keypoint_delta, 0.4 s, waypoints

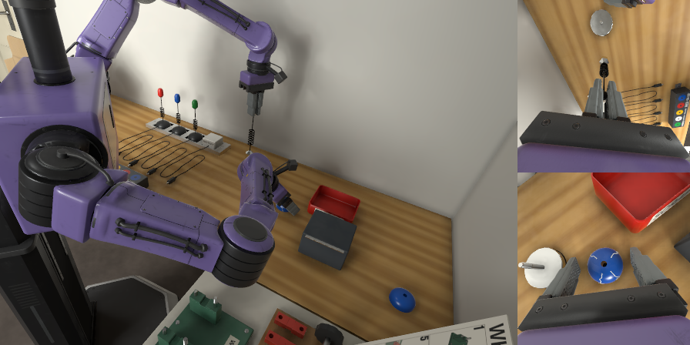R 151 609 722, 55 76 35, 54 0 -84, 84. L 25 383 881, 0 100 0, -81 0 -58, 10. Base. Camera 627, 6 57 82, 99 -11 0

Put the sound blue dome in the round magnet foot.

R492474488497500505502500497 L500500500509500506492500494 B500500500
